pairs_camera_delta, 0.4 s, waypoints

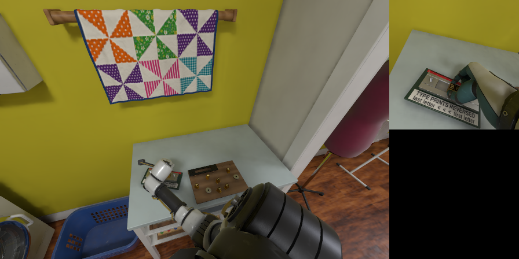R -189 242 844, -28 71 64, 18 -62 77, 8, tips 16 30 125, 16 61 126, 7 45 63, -10 43 55, -22 42 51. Base. Head -50 39. Camera 771, 0 -78 -63

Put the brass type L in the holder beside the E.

position x=+14 y=-28 z=-22 rotation rx=+0.0 ry=-4.2 rz=-3.5 grip=+13 thumb thumb_x=-1 thumb_y=-8 thumb_z=+0 index index_x=-1 index_y=+11 index_z=-1 middle middle_x=+0 middle_y=-1 middle_z=+6 ring ring_x=+0 ring_y=-1 ring_z=+4 little little_x=+0 little_y=-2 little_z=+5 | base forward=+0 left=+0 turn_left=+0.0
